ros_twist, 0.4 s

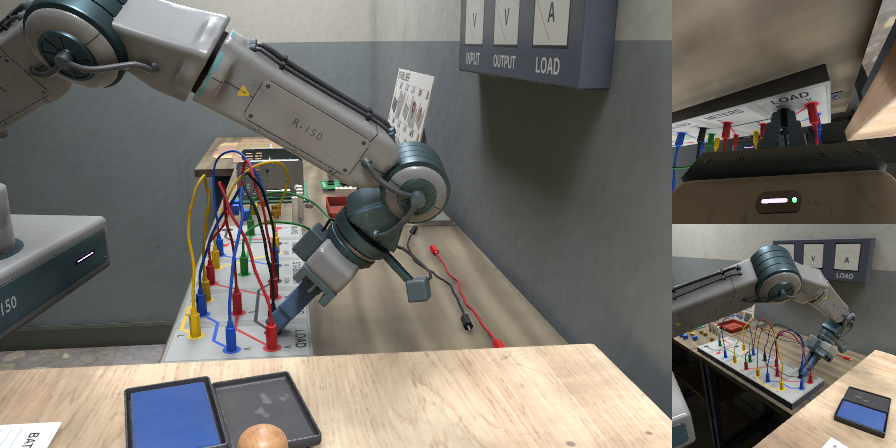R 529 -91 45, -67 6 -74, -10 -99 1, 10. Base. Camera 695 -800 354, -13 96 -26, 99 14 -1

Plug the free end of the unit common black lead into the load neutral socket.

twist: {linear: {x: 0.000, y: 0.000, z: 0.032}, angular: {x: 0.01, y: 0.02, z: 0.01}}
gripper: {position: 0.023}
cmd_vel: {linear: {x: 0.000, y: 0.000}, angular: {z: 0.000}}
